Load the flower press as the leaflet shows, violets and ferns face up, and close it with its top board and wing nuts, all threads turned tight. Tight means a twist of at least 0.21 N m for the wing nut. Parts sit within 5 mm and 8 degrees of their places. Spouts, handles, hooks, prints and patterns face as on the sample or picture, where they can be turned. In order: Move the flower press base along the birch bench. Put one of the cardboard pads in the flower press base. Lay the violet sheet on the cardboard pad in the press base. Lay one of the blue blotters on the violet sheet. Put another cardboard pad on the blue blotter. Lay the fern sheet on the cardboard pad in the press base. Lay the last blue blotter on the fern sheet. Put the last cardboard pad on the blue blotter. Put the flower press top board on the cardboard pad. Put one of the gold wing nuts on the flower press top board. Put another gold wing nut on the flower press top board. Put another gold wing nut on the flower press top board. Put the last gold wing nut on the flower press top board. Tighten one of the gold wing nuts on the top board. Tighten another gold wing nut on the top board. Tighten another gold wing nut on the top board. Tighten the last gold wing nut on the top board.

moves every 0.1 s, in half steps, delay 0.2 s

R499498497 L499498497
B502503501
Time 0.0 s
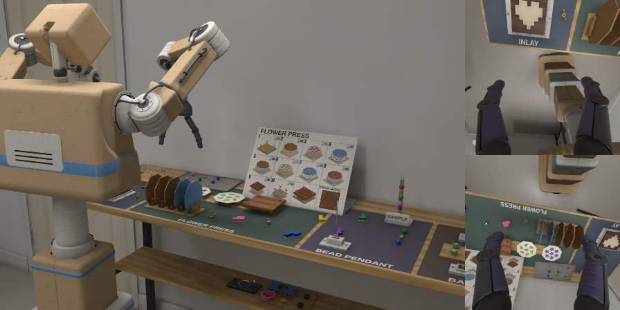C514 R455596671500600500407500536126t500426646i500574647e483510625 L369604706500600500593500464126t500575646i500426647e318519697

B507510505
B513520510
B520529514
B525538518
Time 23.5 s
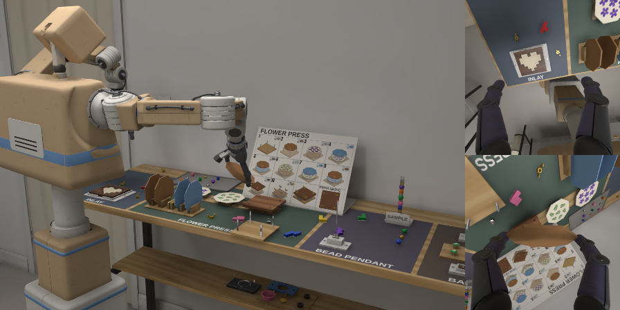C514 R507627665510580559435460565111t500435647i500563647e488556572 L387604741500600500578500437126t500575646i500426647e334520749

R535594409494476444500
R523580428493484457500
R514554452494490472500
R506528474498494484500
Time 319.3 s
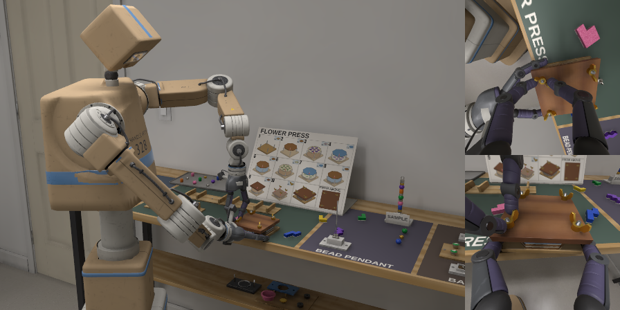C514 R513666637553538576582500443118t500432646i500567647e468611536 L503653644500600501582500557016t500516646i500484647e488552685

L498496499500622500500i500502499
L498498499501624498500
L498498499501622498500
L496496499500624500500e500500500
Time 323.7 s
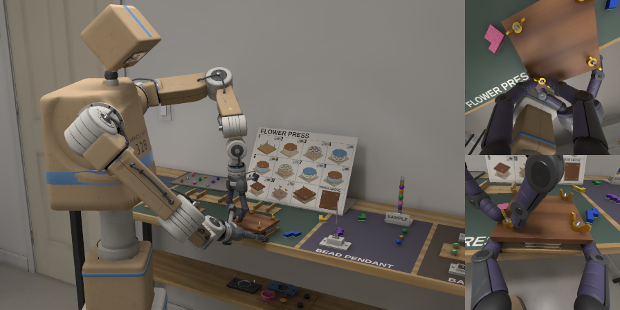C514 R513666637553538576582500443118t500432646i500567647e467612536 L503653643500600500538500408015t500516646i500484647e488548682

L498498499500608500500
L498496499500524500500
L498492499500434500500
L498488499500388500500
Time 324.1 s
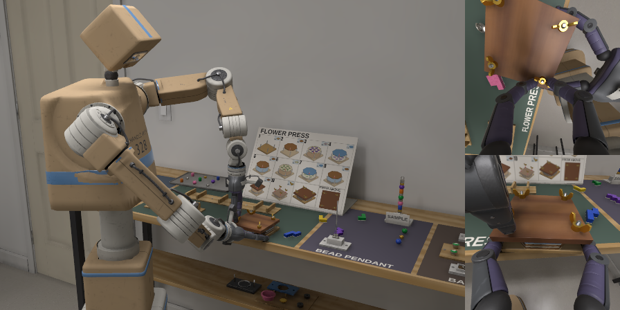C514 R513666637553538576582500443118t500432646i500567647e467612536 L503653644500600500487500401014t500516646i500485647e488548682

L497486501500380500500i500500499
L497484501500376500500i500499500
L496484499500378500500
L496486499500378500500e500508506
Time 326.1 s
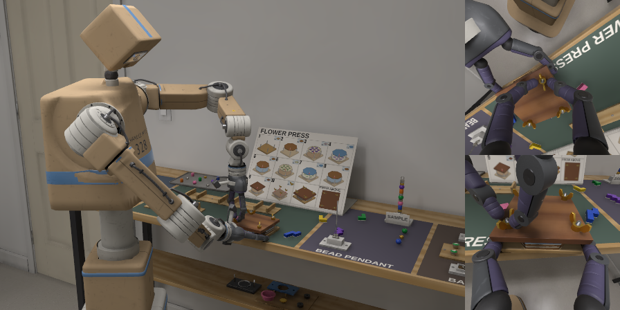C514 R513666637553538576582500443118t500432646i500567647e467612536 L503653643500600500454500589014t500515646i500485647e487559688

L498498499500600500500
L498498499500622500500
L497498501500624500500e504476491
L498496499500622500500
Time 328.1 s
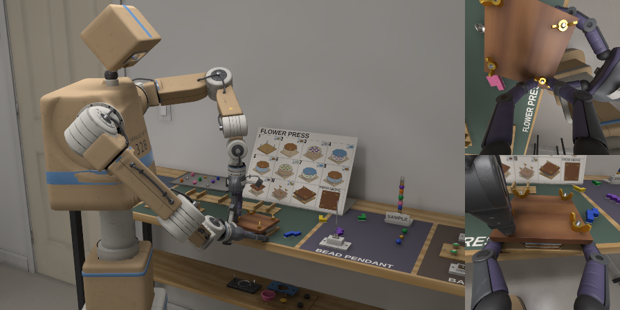C514 R513666637553538576582500443118t500432646i500567647e467611536 L503653644500600500486500401014t500516646i500485646e488549683

L498486499501378498500t500500499i500499500
L497486501502378501500t500501500
L498484499500376500500
L496486499500376500500e500506506
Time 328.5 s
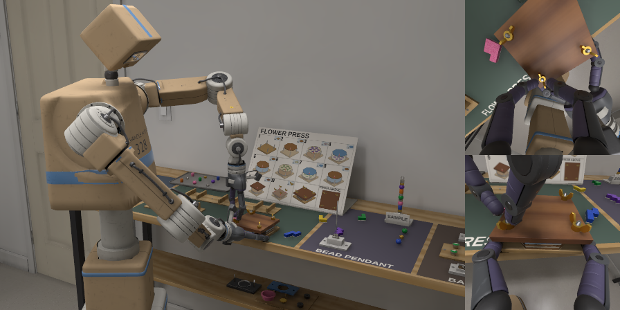C514 R513666637553538576582500443118t500432646i500567647e467611536 L503651644500600500558500418013t500515645i500485646e488552686

L496490499500378500500
L498494499502378501500
L498496499502378501500e502518501
L498498499500378500500e501502498
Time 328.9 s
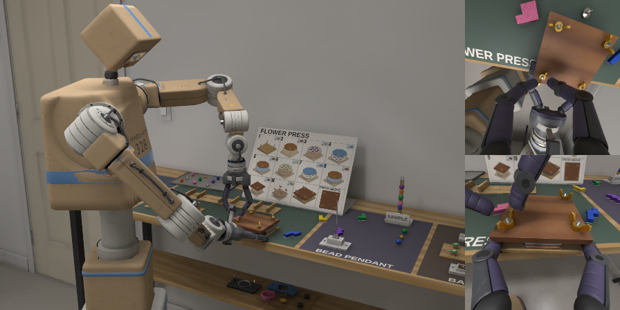C514 R513666637553538576582500443118t500432646i500567647e467611536 L503649644500600500600500494014t500516646i500485646e487555688

Rt500523504i500466503e497502501 L498498499500378500500
L499498497500376500500e501500496
L496502499500378500500
Re499498502 L498504499500378500500e501500496
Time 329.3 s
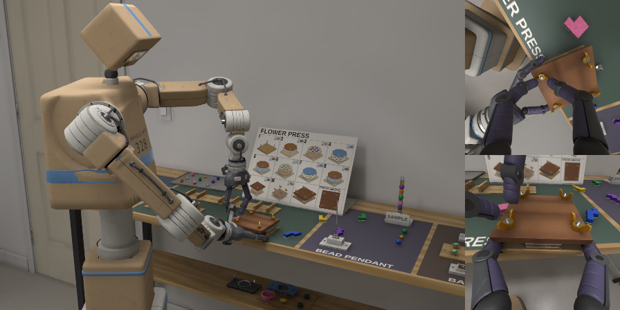C514 R513666637553538576582500443118t500432647i500567647e467612536 L503650644500600500559500581014t500516646i500485646e487556688

Rt500523503i500465503 L496514500500378500500
L498514499500376500500e500518500
L498514499500392500500
L498508499500478500500
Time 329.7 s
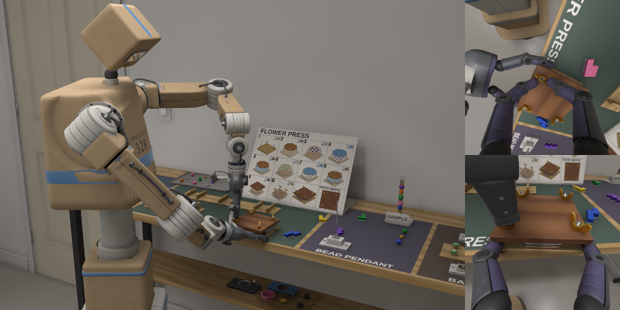C514 R513666638553538576582500443118t500432646i500567647e467612536 L503653644500600500476500597014t500516646i500485646e487558688

L498500499500566500500
L496498499500614500500
L496498499500622500500
L498498499500622500500
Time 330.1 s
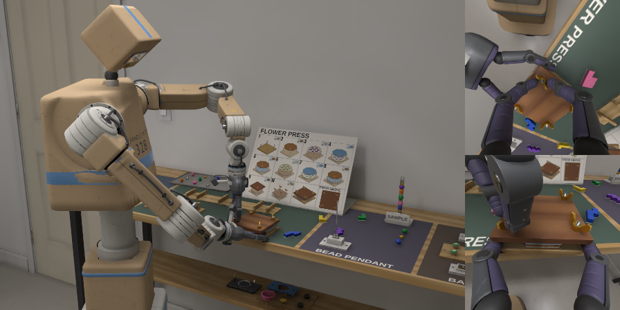C514 R513666638553538576582500443118t500432646i500567647e467612536 L503654644500600500520500598014t500516646i500485646e487558687

L498496499500622500500
L498496499500624500500
L498496499500622500500
L496498499500620500500i500501500e501474485
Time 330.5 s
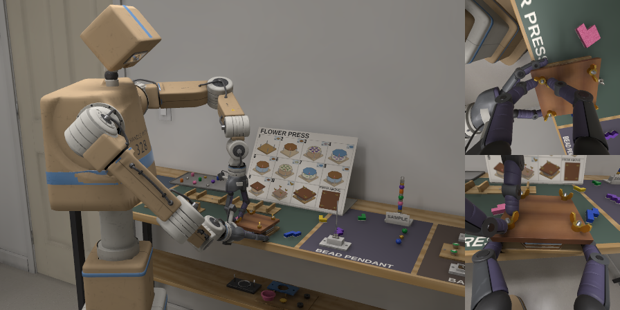C514 R513666638553538576582500443118t500432646i500567647e467612536 L503654644499600501589500546015t500516646i500484646e488555686

L496498499498622499500
L498498499498624499500
L498498499500622500500i500501501
L498496499501622498500t500499501e500490489
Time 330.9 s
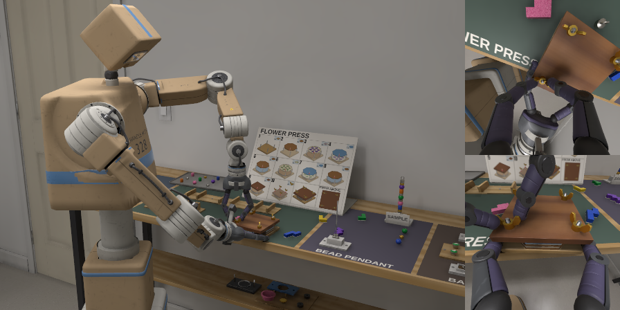C514 R513666638553538576582500443118t500432646i500567647e467612536 L503654643500600500596500471015t500517646i500484646e488550683

L498498499501622498500
L497498501498622499500e499500502
L497498501500624500500i500502499e500508504
L497500501500624500500t500498499
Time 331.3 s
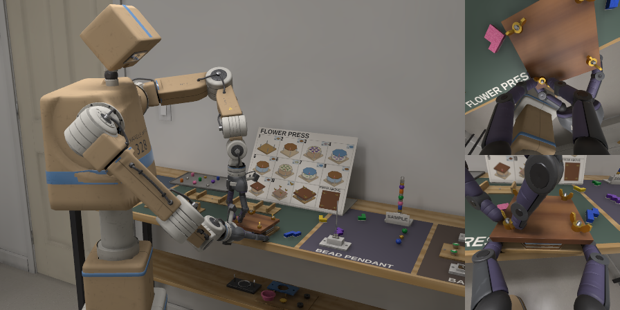C514 R513666637553538576582500443118t500432646i500567647e467612536 L503653643500600500538500408016t500517647i500484648e488547682

L498498499500612500500i500502499e501502498
R498496499500500500500 L498496499500480500500e500502500
Lt500497499
Lt500498499i500502499
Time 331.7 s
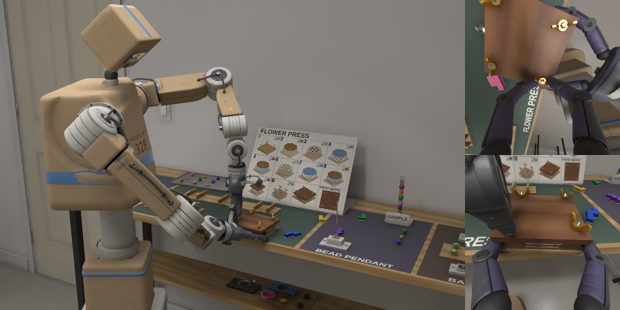C514 R513666637553538576582500443118t500432646i500567647e467612536 L503653644500600500501500400014t500516646i500485647e488548682

Lt500500499i500500499
R498498499 Lt500501500i500499500
L496498499500504500500t500499500i500501500
L498500499500524500500t500496499i500506498
L498502499500544500500t500501500i500500501e501508496
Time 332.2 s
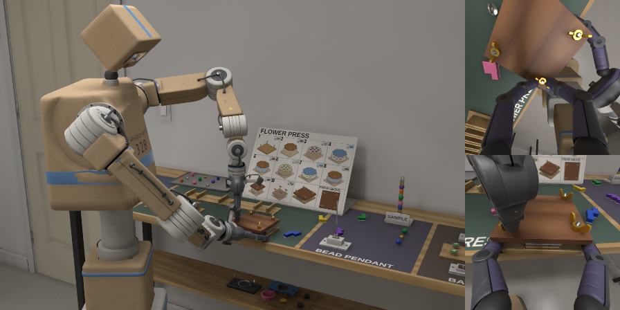C514 R513666637553538576582500443118t500432646i500567647e467612536 L503653643500600500502500400013t500515646i500485646e488548682

L498502499500554500500t500500501i500499501e501510503
L498500499500558500500
L498500499501558498500t500498499i500504499e501502498
L498502499501556498500t500494498i500510497e501508503
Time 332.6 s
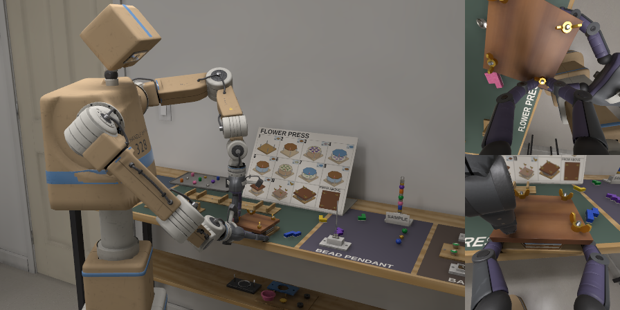C514 R513666637553538576582500443118t500432646i500567647e467612536 L503654643500600500472500404013t500515646i500485647e488548682

L498502499500544500500i500509497
L498500499500530500500t500495498i500508497
L498500499500522500500i500506498
L496500499500520500500t500496499i500505498
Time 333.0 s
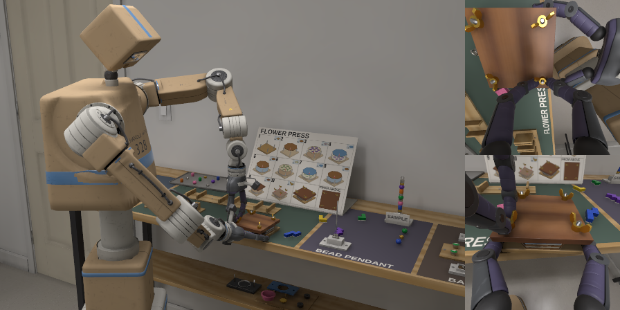C514 R513666637553538576582500442118t500433646i500567647e467612536 L503654644500600500442500419012t500515646i500486646e488548682

L496500499500520500500i500506498
L498500499500522500500t500495498i500508497
L498500499500522500500
L498500499500522500500
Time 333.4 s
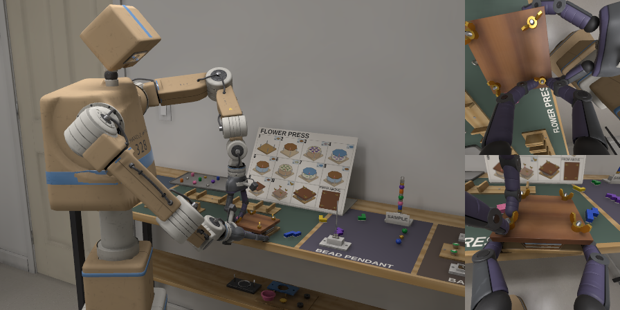C514 R513666637553538576582500442118t500432646i500567647e467612536 L503654643500600500431500428012t500515646i500486646e488548682

L496500499500522500500t500494498i500510497
L498500499500520500500t500492497i500512496
L498500499500520500500i500513495
Rt500522503i500465503 L498500499500522500500
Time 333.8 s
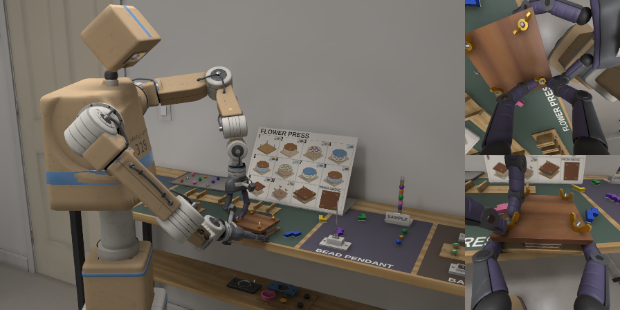C514 R513666637553538576582500442118t500433646i500567647e467612536 L503654644500600500421500438012t500514646i500486646e488547681

L496500499500522500500i500511496
L496500499500520500500
L496500499500522500500
L496500499500522500500
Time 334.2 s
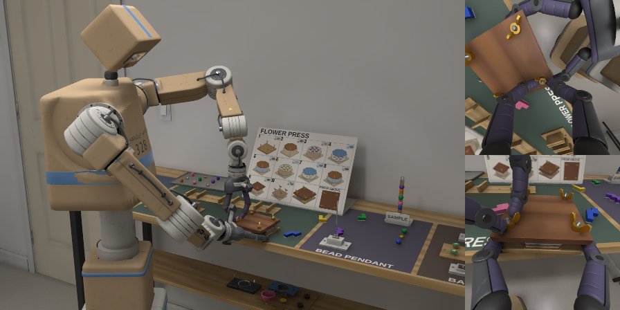C514 R513666637553538576582500442118t500432646i500567647e467612536 L503654644500600500414500449011t500514646i500487646e488546680

L496500499498522499500
L496500499498520499500t500493498
L498500499500514500500
hold
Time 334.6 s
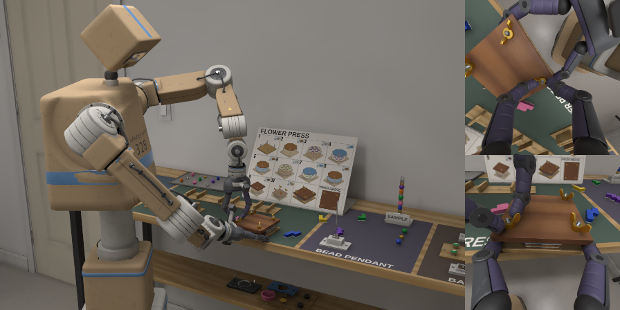C514 R513666637553538576582500442118t500433646i500567647e467612536 L503654644500600500407500463011t500514646i500486646e487545680

L496500499500504500500i500510497
L496500499500504500500t500494498i500509497
hold
L498500499500504500500t500495498i500508497
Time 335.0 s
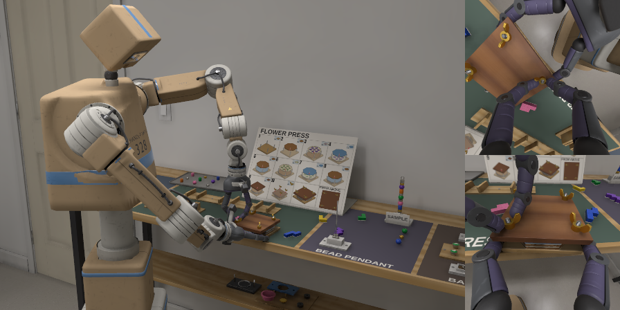C514 R513666637553538576582500442118t500433646i500567647e467612536 L503654644500600500406500466012t500514646i500486646e487545680

Li500507498
L496500499500504500500t500496499
L496498499
L496498499500504500500t500495498
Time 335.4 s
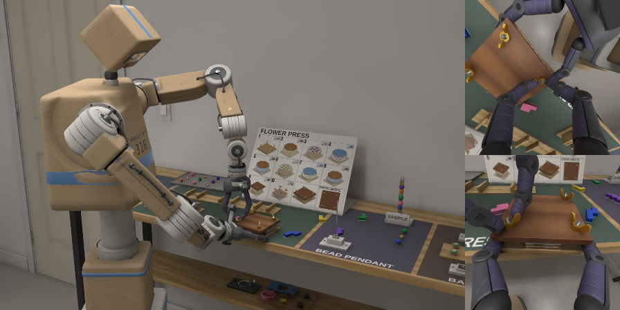C514 R513666637553538576582501442118t500433646i500567647e467612536 L503654644500600500406500467012t500515646i500486647e487545680

Lt500495498
Rt500521503i500466503 L496498499498506499500t500496499i500506498
hold
L498498499500506500500
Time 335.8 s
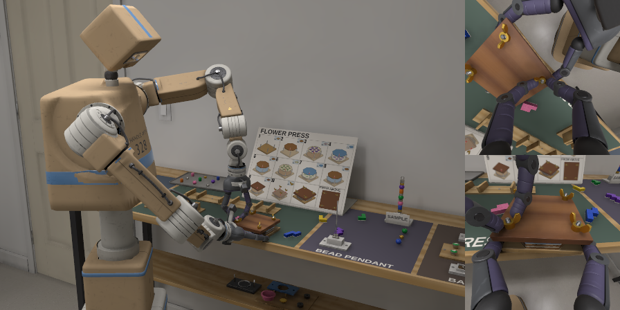C514 R513666637553538575581501442117t500433646i500567647e467612536 L503654644500600500405500468013t500515646i500485647e487545680

Lt500497499i500506498
Li500505499
Lt500498499i500504499
hold
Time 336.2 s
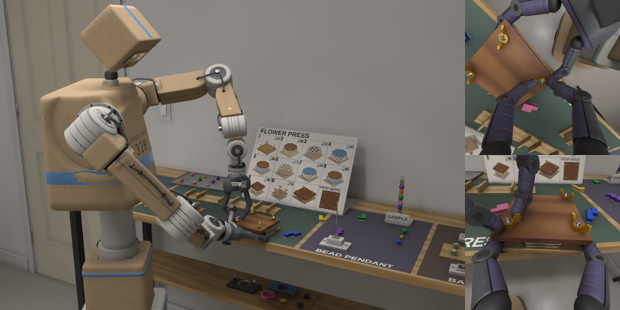C514 R513666637554538575581501442117t500433646i500567647e467612536 L503654644500600500405500470013t500515646i500485647e487545680

L496498499500496500500i500504499
R498498499501498498500 L496496499500454500500t500499499i500503499
L496492499500408500500t500500499i500501499
L498488499500384500500t500501500i500500499
L498486499500378500500i500499500
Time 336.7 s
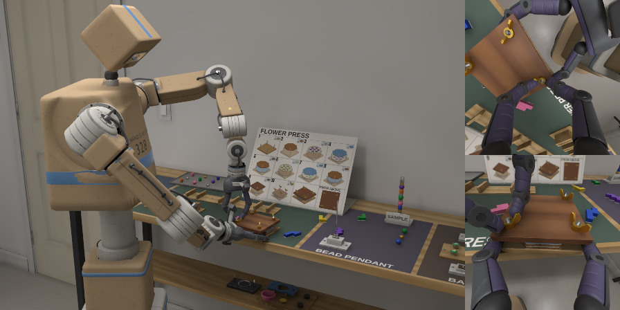C514 R513666637553538576582501442118t500432646i500567647e467612536 L503653643500600500427500432012t500514645i500486646e488547681

L498484499500380500500
L498484499502376501500
L498488499502378501500
L497490501500378500500
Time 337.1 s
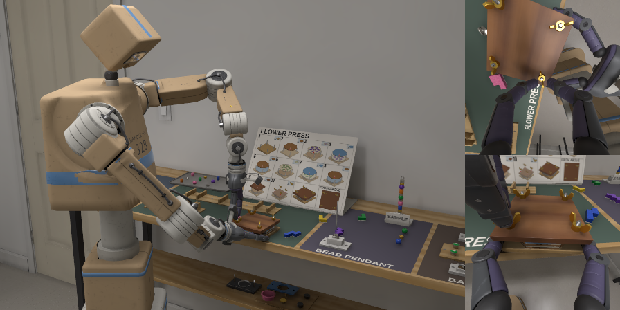C514 R513666637553538576582500442118t500432646i500567647e467612536 L503651643500600500495500400013t500515646i500485647e487550685

L497494501500376500500
L498498499502378501500e502514501
L498498499502378501500
L496498499502378501500
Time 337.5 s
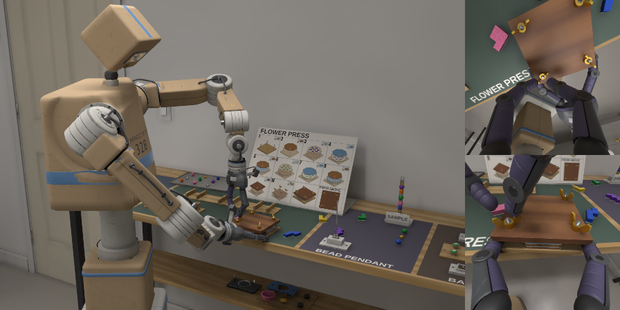C514 R513666637553538576582500442118t500432646i500567647e467612536 L503650644500600500575500433013t500515646i500485647e487554687

L498498499500380500500e501508503
L498500499501378498500
L498506499501376498500e501506498
L496514499500378500500e504512495
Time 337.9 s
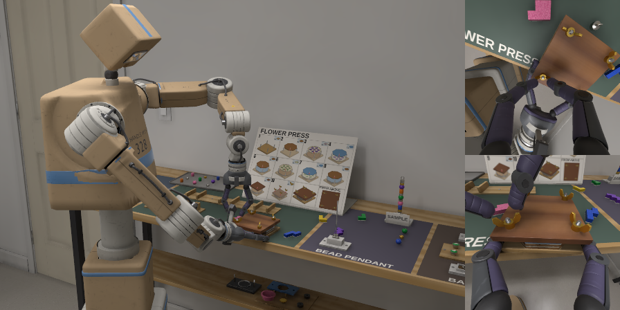C514 R513666637553538576582500442118t500432646i500567647e467612536 L503650644500600500599500516013t500515646i500485647e487556688

L498514499500378500500e501518498
L498514499500384500500
L498508499500426500500
hold
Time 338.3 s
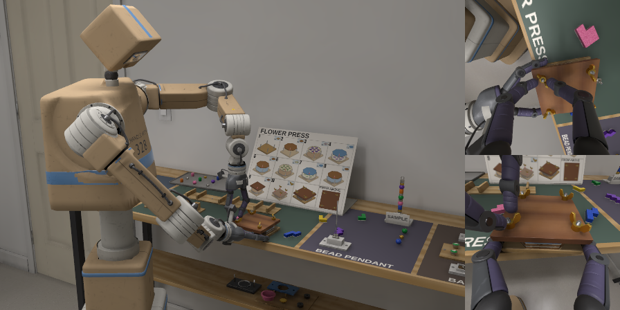C514 R513666637553537576582500442118t500432646i500567647e467612536 L503653644500600500552500585013t500515646i500485647e487560688

L496498499500496500500
hold
L498498499500506500500i500501500
L498498499500540500500t500497499i500506498
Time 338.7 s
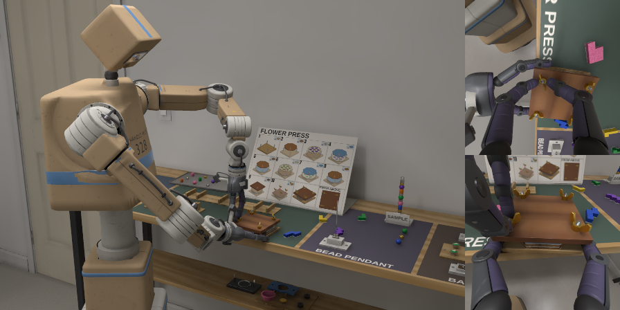C514 R513666637553537576582500442118t500432646i500567647e467612536 L503654644500600500541500591013t500515646i500485647e487561688

L498500499500574500500t500501500i500501500
L496500499500594500500t500496499i500506498
L496498499500594500500t500500501i500498501
L498496499500580500500e502482490
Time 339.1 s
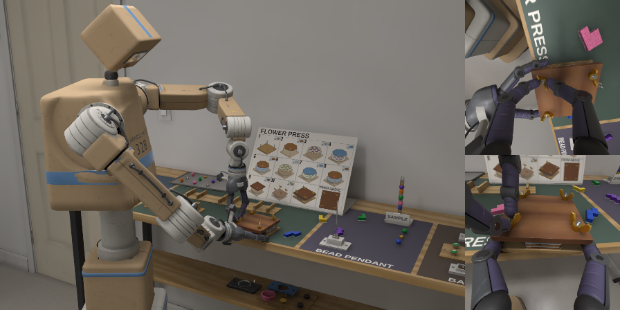C514 R513666637553538576582500442118t500432646i500567647e467612536 L503654644499600500576500565009t500514645i500488646e487560688

L498496499500568500500
L498498499500560500500
L496498499498554499500
R498498499501498498500 L496498499500544500500
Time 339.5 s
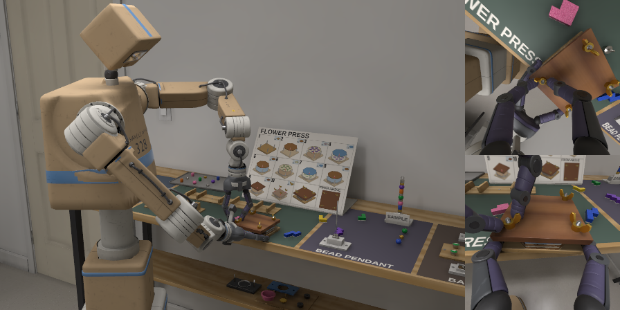C514 R513666637553537576582500442118t500433646i500567647e467612536 L503654644499600500598501519013t500515647i500485647e488556686

L498498499500532500500t500498499
L499498497500522500500
L496498499500520500500
R498498499500500500500 L498498499500496500500t500498499
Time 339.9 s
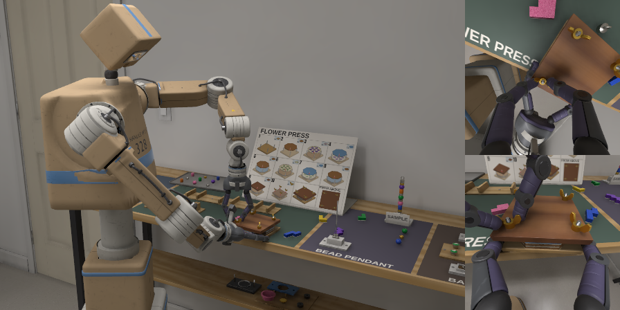C514 R513666637554537576582500442118t500432646i500567647e466612536 L503654644499600500600501495013t500515646i500485647e488555686

L498498499500490500500t500497499
Li500501500
hold
Li500502500
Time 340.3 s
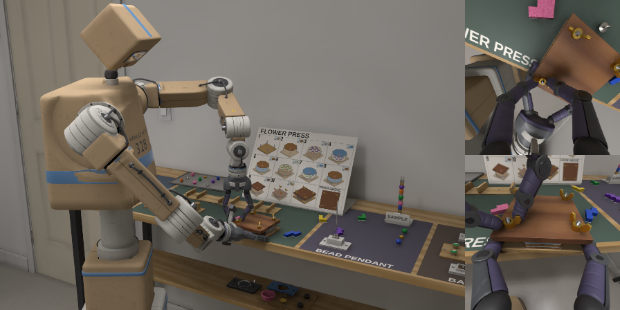C514 R513666637554537576581501442118t500432646i500567647e466612536 L503654644499600500600501497013t500515646i500485647e488556686

L496496499500498500500t500501499i500498499
L496496499500480500500
R498498499499496497500 L498490499500460500500t500501499
L500472500501448498500t500501500i500498500
L503456508501448498500
L513450522500460500500i500500501
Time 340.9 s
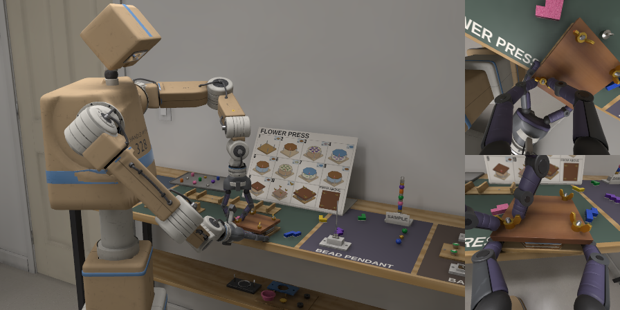C514 R513666637553537576582500443118t500433646i500567647e467612536 L503653644499600500599501517016t500516645i500484646e488556687

L524454537500474500500
L537470555500476500500
L546486565500472500500
L539496560500474500500
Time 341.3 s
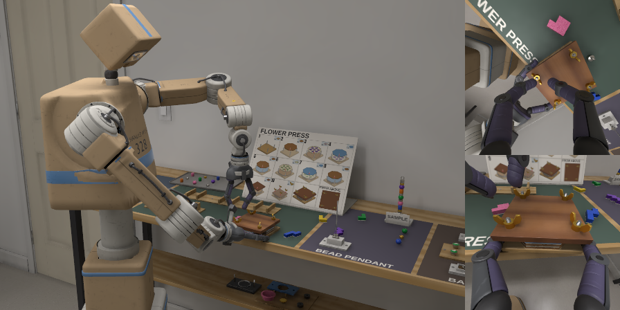C514 R513666637553537576582500443118t500432646i500567647e467612536 L509643651500600500589500545017t500517646i500483647e486551694

L530500546501480498500
L516512525503490499500
L505524508
L500526500
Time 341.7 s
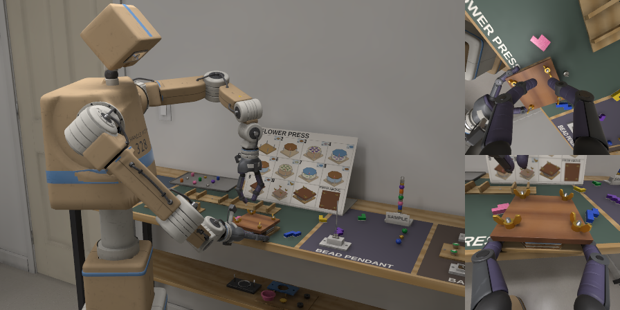C514 R513666637553537576582500443118t500432646i500567647e467612536 L516644661500600500582500557017t500517646i500483647e484552698

L498520499
L496510499
hold
hold
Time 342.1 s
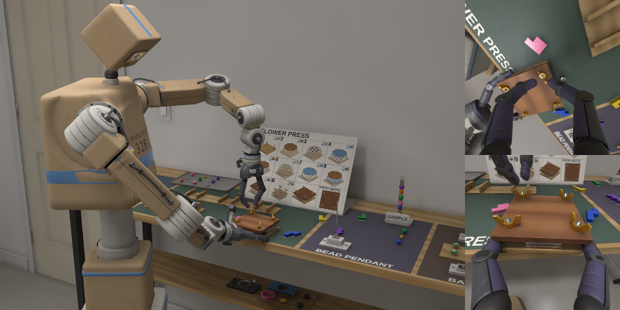C514 R513666637553537576582500443118t500432646i500567647e467612536 L516649662500600500582500557017t500517646i500483647e485555697

hold
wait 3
L498510499t500499500i500504499
L500520500500502500500t500495498i500510496
L498522499500506500500t500499500i500504499
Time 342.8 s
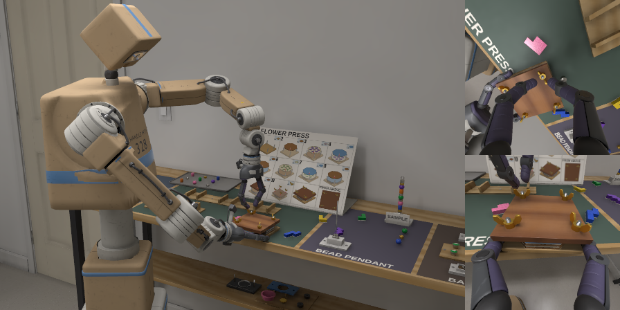C514 R513666637553537576582500443118t500432646i500567647e467612536 L516649662500600500582500557017t500517646i500483647e485556697

L499516497501514498500t500495498i500508497e504504489
L499510497501534498500t500501501i500499501
L499502497498552499500t500497499i500505498
L497500501500558500500i500504499
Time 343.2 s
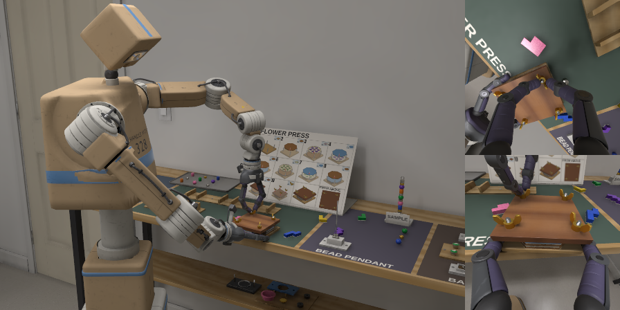C514 R513666637553537576582500443118t500432646i500567647e466611536 L516654662500600501586500550005t500513644i500491644e485557696

L497500501500558500500t500496499i500506499
L497500501500558500500t500495498i500507498
L497502501500558500500t500493498i500509497
L495502502501560498500t500491497i500511496
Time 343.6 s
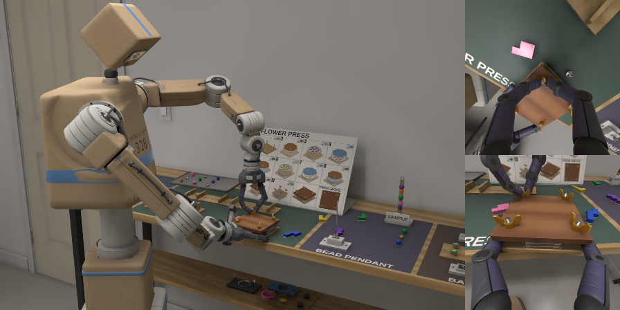C514 R513666637553537576582500443118t500432646i500567647e466612536 L516654661500600500600500508009t500515646i500490645e485555695

R498498499500500500500 L496498500500482500500
hold
hold
hold
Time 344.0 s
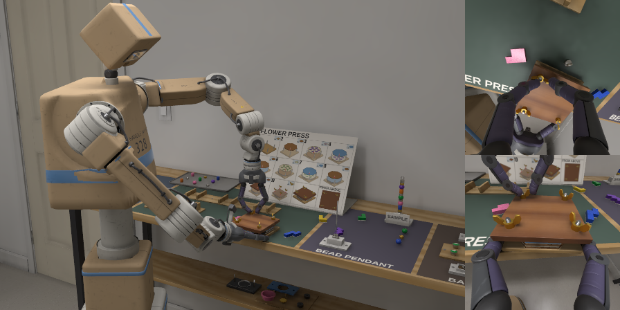C514 R512666638553537576582501443118t500432646i500567647e466612536 L517654661500600499600500505012t500517646i500489646e485555696

hold
L497498501500478500500t500494498i500507498
L497492501500456500500t500499500i500501500
L496474499500446500500t500503500i500498500
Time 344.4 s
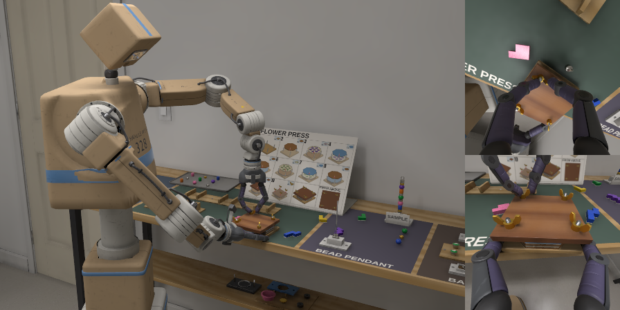C514 R512666638553537576582500443118t500432646i500567647e466612536 L517654661500600499599500516010t500516646i500489646e485555696

R499498497 L498454495502444501500
L499448485502446501500t500502500i500496500
L502454473499446502500t500499500i500496501
L502470460499428502500e509480465
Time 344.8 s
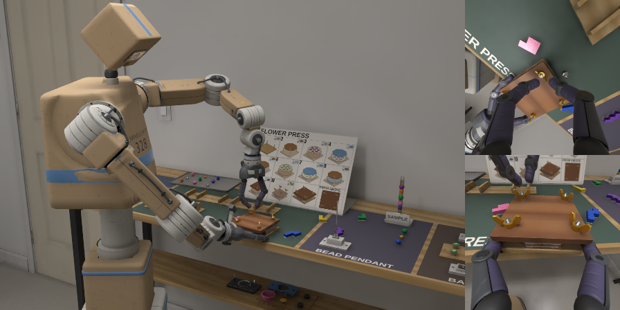C514 R512666638553537576582500443118t500432646i500567647e466612536 L517647660500600500587500548015t500519646i500487646e485553697

L506488451501408503500e514492452
L508494441502392501500i500498500e514500441
L505498436500386500500e511502438
L507496436500384500500i500499500e509502437
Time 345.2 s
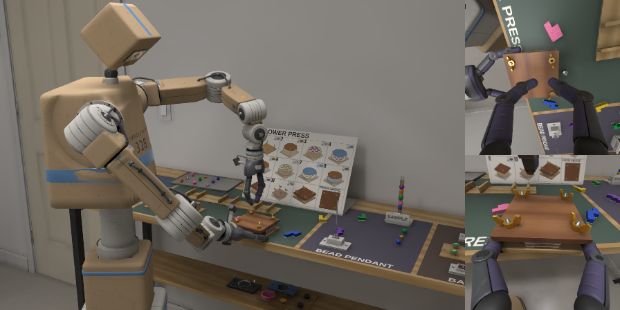C514 R512666638553537576582501443118t500432646i500567647e466612536 L518643649499600500533501594017t500518646i500484647e487551688

L507496436500382500500e507508436
L506498440500386500500e504514439
L506498445500396500500e500508440
L504498456500418500500e498506450
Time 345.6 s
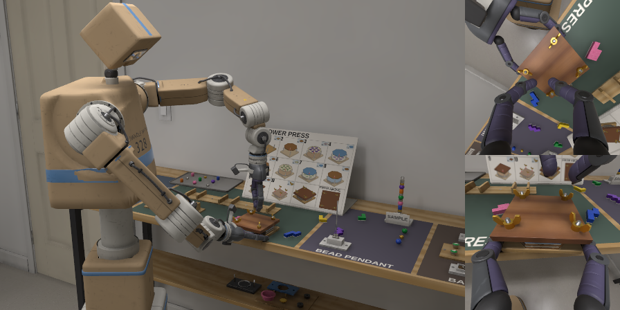C514 R512666638553537576582501443118t500432646i500567647e466611536 L520643636499600500453500588018t500518646i500483647e489552676

L501500468500440500500e497506463
L500510483500466500500e499516476
L498522493500484500500
L498524499
